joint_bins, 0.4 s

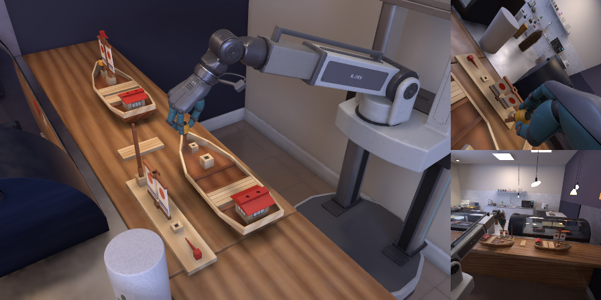R joints 11 110 140 -2 -70 -21, 737 -135 224, 2 -25 -97, 100 9 0, 20, tips 15 30 122, 25 64 123, 6 65 123, -8 29 64, -17 31 56. Torso joints 554. Base. Camera 1161 624 787, -47 -65 -60, -81 59 0

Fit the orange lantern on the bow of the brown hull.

136 124 104 80 118 204 14 128 128 128 128 128 128 128 128 128 128 128 128 128 128 128 128 128 128 128
